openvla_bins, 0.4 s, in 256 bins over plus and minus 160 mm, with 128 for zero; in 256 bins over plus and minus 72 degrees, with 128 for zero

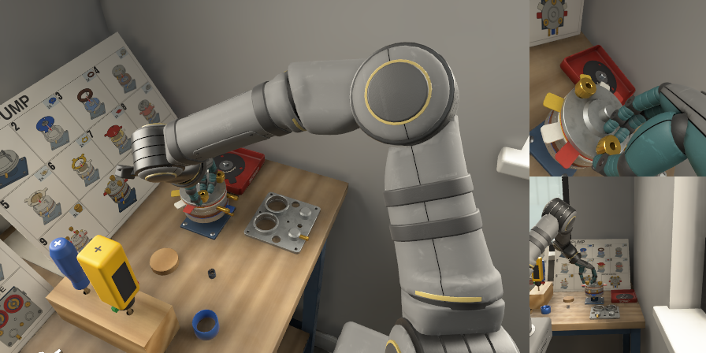R -112 31 741, 3 72 70, 32 -67 67, 22, tips 12 22 105, 20 56 105, 5 56 105. Base. Camera 638, -3 -72 -69

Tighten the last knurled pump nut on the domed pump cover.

129 130 128 125 68 70 69 128 128 128 128 128 128 128 128 128 128 128 128
